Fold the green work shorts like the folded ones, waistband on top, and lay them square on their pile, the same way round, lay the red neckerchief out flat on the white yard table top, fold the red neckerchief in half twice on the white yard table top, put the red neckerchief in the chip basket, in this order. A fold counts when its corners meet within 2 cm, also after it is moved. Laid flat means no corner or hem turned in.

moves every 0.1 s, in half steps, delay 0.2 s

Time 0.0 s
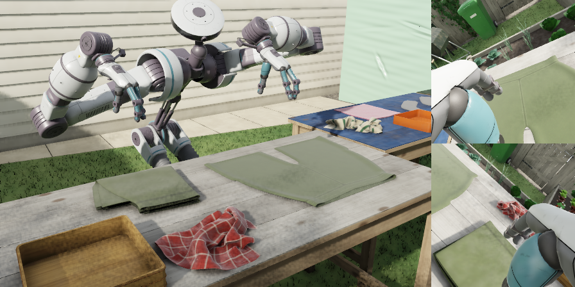C519 R423579573500600500572500431119t521486652i530630654m506630655e331601630 L555573611500600500428500570119t522514652i530370654m506370654e613536716

hold
L507506507500502500500t500497501i500503501m500504500
L522516518500504500500t500493501i500507501m500507500
L538528532500506500500t500490501i500510501m500510500
L555536544500508500500t500489500i500510500m500511500
L562542551500508500500t500490500i500510500m500511500e534538583
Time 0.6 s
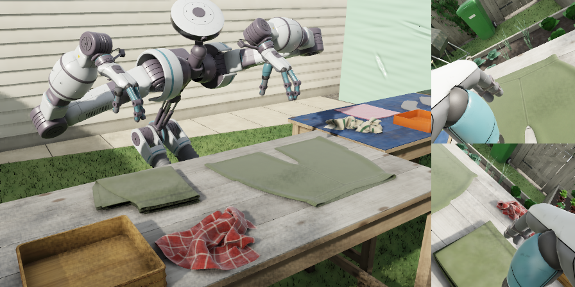C519 R423579572500600500572500431119t521486652i530630654m506630655e331601630 L558575613500600500430500571113t522509653i530376655m506375654e614537718

L563544552500508500500t499490500i500510500m500511500e531536588
L561542553500510500500t500489500i500511500m500511500e527536590
L562542551500510500500t500488500i500511500m500511500e524536593
L562544551500510500500t500488500i500511500m500511500
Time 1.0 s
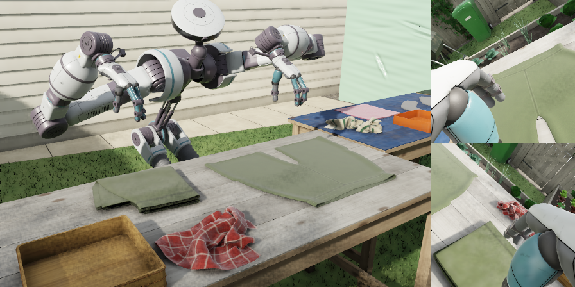C519 R423579573500600500572500431119t521486652i530630654m506630655e331601630 L570584622501600500434501575086t521496653i530389655m506389654e621544734

L561544553502508501500t500490500i500510500m500510500
L562542551500508503500i500504500m500503500
L562542551499510502500t500502500m500501500e505532597
L562544551500510500500t500501500i500501500m500502500
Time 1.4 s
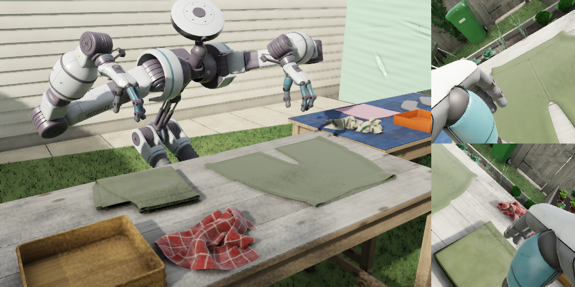C519 R423579573500600500572500431119t521486652i530630654m506630655e331601630 L582592633500600500439500579059t521482653i530402655m506402654e625552752

L561544553500510500500t500499500i500502500m500501500
L562544551500510500500t501487499i500509499m500504499
L562542551500510500500t500499500i500501500m500501500
L562542551500508500500t500497500i500502500m500502500e487524584
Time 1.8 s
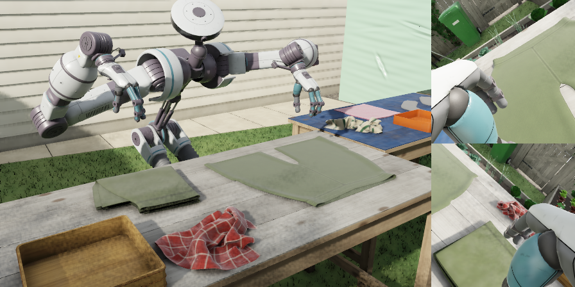C519 R423579573500600500572500431119t521486652i530630654m506630655e331601630 L595601643500600500445500584058t522482653i530404655m506403654e625559770

L562544551500508500500t499504500i500496500m500500501e484518584
L562542551500508500500e482516578
L562542551500510500500e480514574
L559542549500510500500
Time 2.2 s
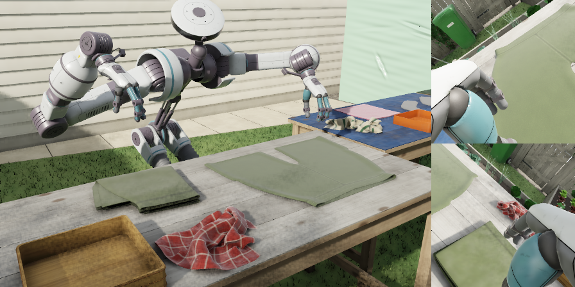C519 R423578573500600500572500431119t521486652i530630654m506630655e331601630 L607610653500600500451500587053t522478653i530406655m506405655e623564788

L552536544500508500500
L542528535500506500500
L531522525500504500500
L518512516
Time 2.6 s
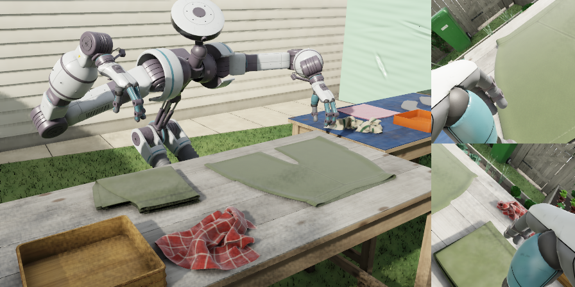C519 R423578573500600500572500431119t521486652i530630654m506630655e331601630 L618617663500600500456500590055t521480653i530404654m506404655e619567801

hold
hold
hold
hold
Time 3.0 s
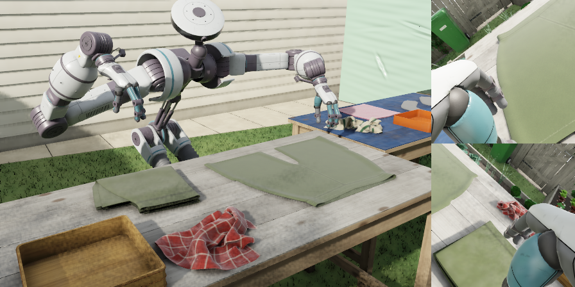C519 R423578573500600500572500431119t521486652i530630654m506630655e331601630 L622620665500600500457500590055t521480653i530404654m506404655e617568806

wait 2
R502500501
R503500500
R506500499501500498500
R507500500e505506493
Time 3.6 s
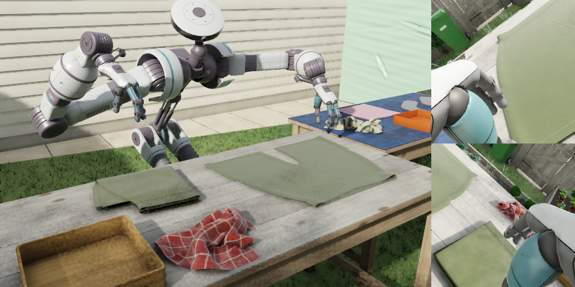C519 R423579573500600500572500431119t521486652i530630654m506630655e331601630 L622620665500600500457500590055t521480653i530404654m506404655e617568805

R510500500502500497500e506508492
R510500500e507508490
R513500499502498497500e507506490
R514500500502498497500e508506489
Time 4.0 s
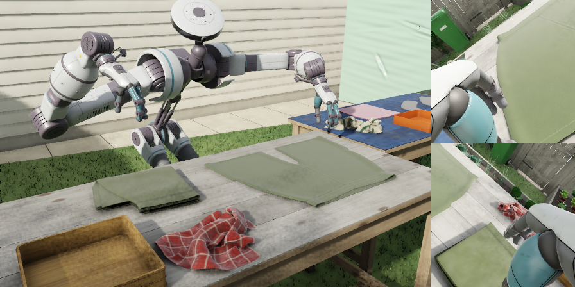C519 R425579573502600501572500430119t521486652i530630654m506630655e332601629 L622620665500600500457500590055t521480653i530404654m506404655e617568805

R516500499502498497500e509508487
R517500500502500497500e514508483
R519500501503500495500e513508485
R522500501503500495500e514506483
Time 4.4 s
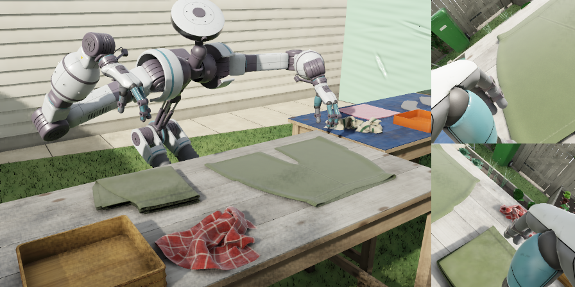C519 R428579573504600503573499431119t521486652i530630654m506630655e333602626 L622620665500600500457500590055t521480653i530404654m506404655e617568805

R522498501503498495500e517508480 L500502500
R524496500505498496500e516506477
R524498500505498496500e516506477
R526496501503498495500e518506478
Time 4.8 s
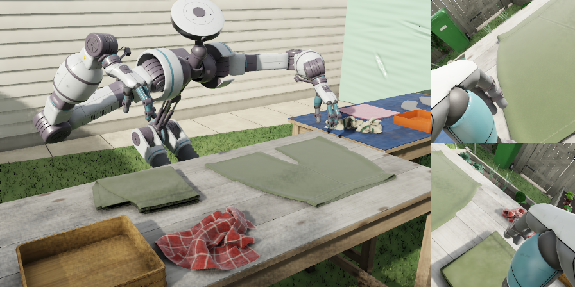C519 R432578573507600505573499432119t521486652i530630654m506630655e336604623 L622620665500600500457500590055t521480653i530404654m506404655e617568805

R528494502505498493500e518508478
R529494504505498493500e518504478
R529494504506498495500e520504475
R530492502505498496500e522504472
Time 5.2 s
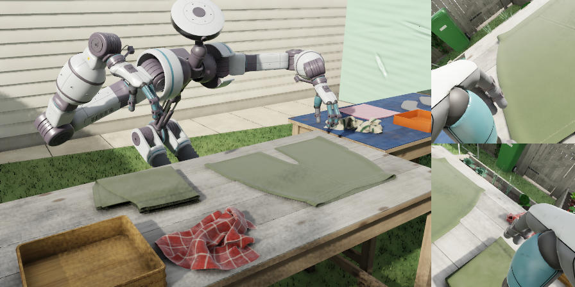C519 R438577573510599509574498433119t521486652i530630654m506630655e340605618 L622620665500600500457500590055t521480653i530404654m506404655e617568805

R530490502505498496500e522502472
R532490503505500496500e522500472
R534490504505500496500e522500472
R534488504503498495500e522500472
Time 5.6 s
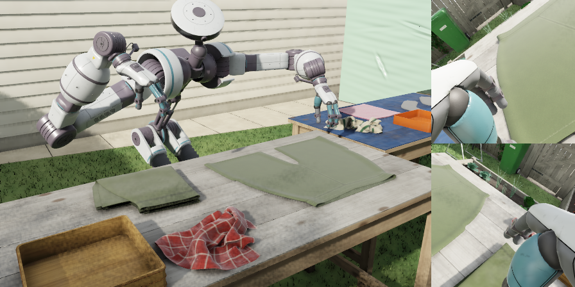C519 R444576574513598512575499434119t521486652i530630654m506630655e344605613 L622620665500600500457500590055t521480653i530404654m506404655e617568805

R534488504505498496500e522498472
R534488504505498496500e521496473
R534488504505500496500e524496473
R535492503505500496500e527500472
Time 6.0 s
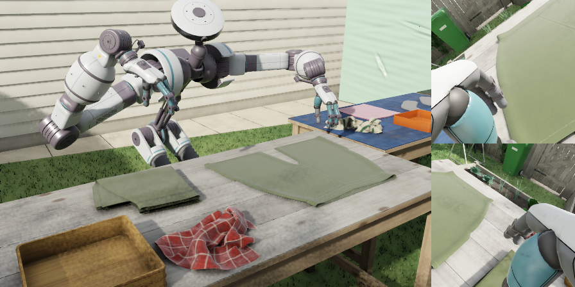C519 R451573575515598516575499434119t521486652i530630654m506630655e349605607 L622620665500600500457500590055t521480653i530404654m506404655e617568805

R536494501505500496500e526500474
R538498498505498496500e527500475
R540500496505498496500e527502475
R542502493505500496500e530504475
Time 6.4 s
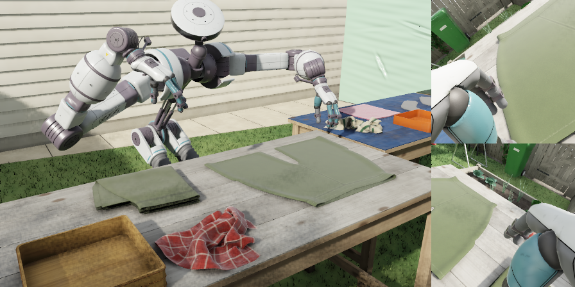C519 R458572576517597519575500434119t521486652i530630654m506630655e354604601 L622620665500600500457500590055t521480653i530404654m506404655e617568805

R545508492505500496500e532506476
R547510492505500496500e533508477
R550512491505500496500e533508477
R553512491e537506475
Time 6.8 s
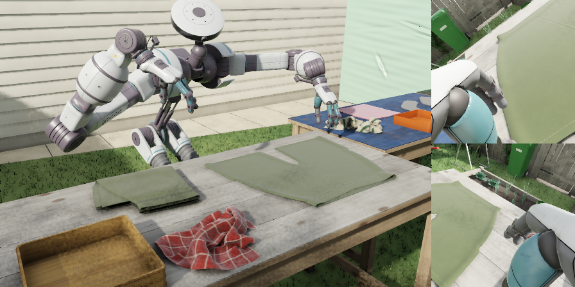C519 R467573574519596523576501435119t521486652i530630654m506630655e359604596 L622620665500600500457500590055t521480653i530404654m506404655e617568805

R555512492502498497500e537506475
R556512493504498498500e537506475
R555512495504498498500e536502477
R557510496e539502476
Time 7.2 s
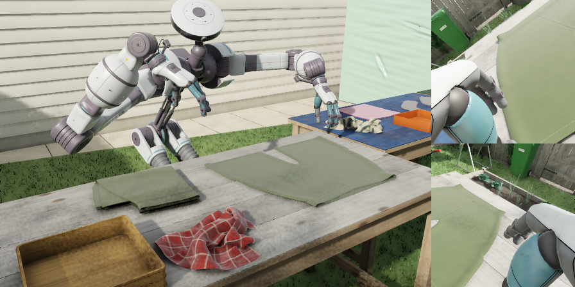C519 R477575573520595526577502436119t521486652i530630654m506630655e366604591 L622620665500600500457500590055t521480653i530404654m506404655e617568805

R557510499501498498500e539500476
R557508499e539496476
R557510499e539492476
R557508499500500500500e536492477
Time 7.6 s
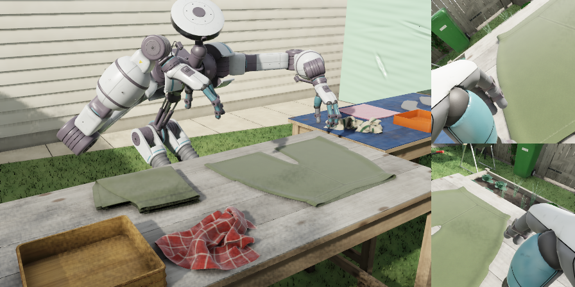C519 R489577572519594528577503437119t521486652i530630654m506630655e374604586 L622620665500600500457500590055t521480653i530404654m506404655e617568805

R558508502500498500500e536490477
R557506503499498502500e536484477
R554508504e534484480
R552508503497500500500e533484482
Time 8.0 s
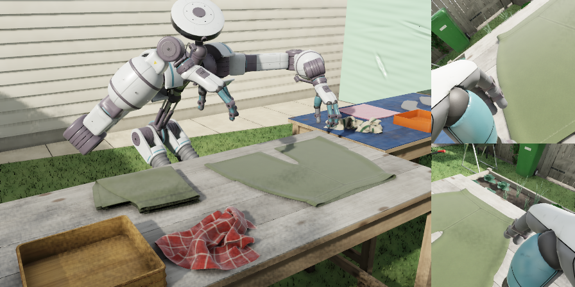C519 R500579572518594529578504437119t521486652i530630654m506630655e381601581 L622620665500600500457500590055t521480653i530404654m506404655e617568805

R551508504497500500500e530480482
R549506503496500502500e528474481
R548506505496500502500e530472482
R547506504496500502500e529472484
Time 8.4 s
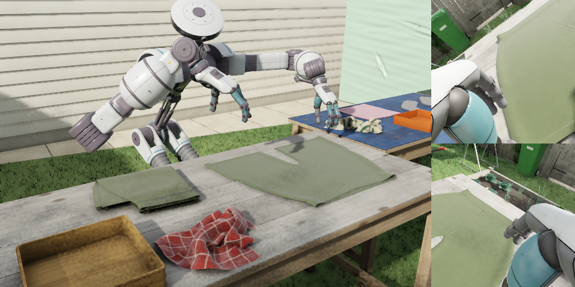C519 R511580573516595527578504438119t521486652i530630654m506630655e389598577 L622620665500600500457500590055t521480653i530404654m506404655e617568805

R545508502496500502500e526472484
R542506500495500504500e523470485
R539508501495500504500e525470486
R538504502493500503500e521468488
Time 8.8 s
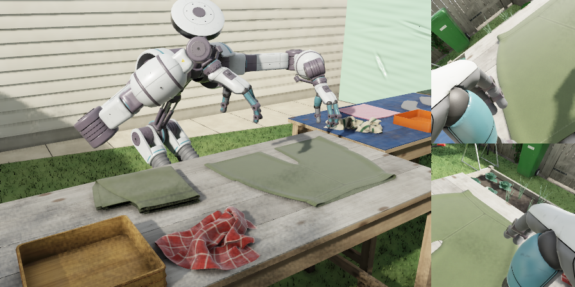C519 R520582573514596525578505438119t521486652i530630654m506630655e395592573 L622620665500600500457500590055t521480653i530404654m506404655e617568805

R535506503493502503500e518468488
R532504500493502503500e520468489
R530508499495502504500e521470491
R528506498495502504500e519468491
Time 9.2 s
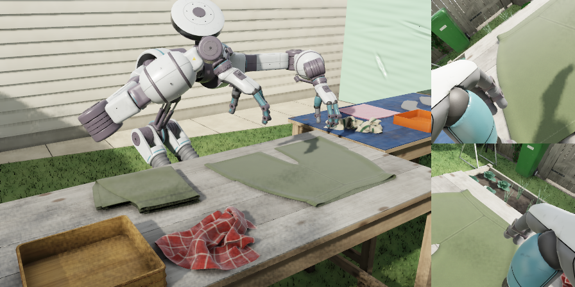C519 R527583573511597521577505437119t521486652i530630654m506630655e400586570 L622620665500600500457500590055t521480653i530404654m506404655e617568805

R527506497492502504500e516466492
R522506496492502504500e517468493
R521504495493502503500e513468495
R519506494493502503500e511470495
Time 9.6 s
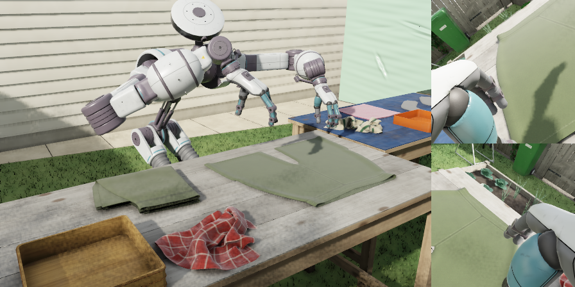C519 R533584573508598516577504436119t521486652i530630654m506630655e404580568 L622620665500600500457500590055t521480653i530404654m506404655e617568805

R517504493493502503500e508468496
R516504492493502503500e512470496
R514502490493502503500e510474497
R513504492493502503500e507476497
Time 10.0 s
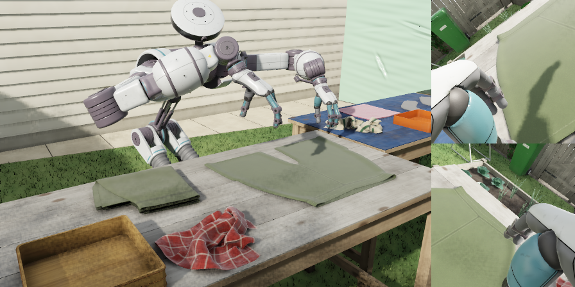C519 R537586571506599512576504435119t521486652i530630654m506630655e406573567 L622620665500600500457500590055t521480653i530404654m506404655e617568805

R510504493493502503500e508474499
R507504493495504504500e508474499
R507502493495504504500e508476499
R509502491494502501500e503478500
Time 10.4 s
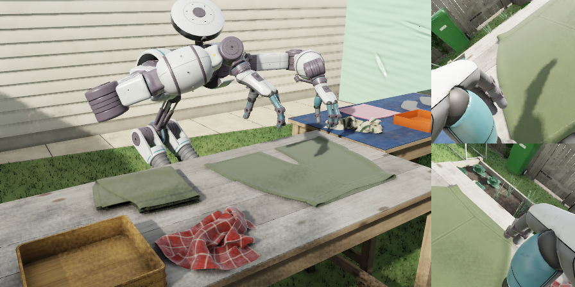C519 R539586569504600507575502433119t521486652i530630654m506630655e408568567 L622620665500600500457500590055t521480653i530404654m506404655e617568805

R507502490494502501500e500478500
R504502491496502502500e503484500
R503500492496502502500e507484500
R503502492496502502500e504482501
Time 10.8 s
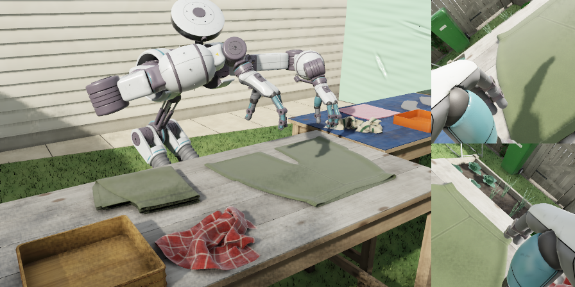C519 R540587567502600504573501432119t521486652i530630654m506630655e409564567 L622620665500600500457500590055t521480653i530404654m506404655e617568805

R502502494496502502500e504484501
R502500494e500490500
R501500496497500500500e497492500
R501500496e502490501
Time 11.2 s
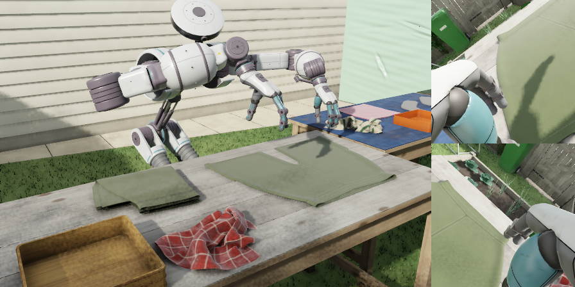C519 R541587566500600502572501431119t521486652i530630654m506630655e410560567 L622620665500600500457500590055t521480653i530404654m506404655e617568805

R501502498497500500500
R501500498
hold
hold
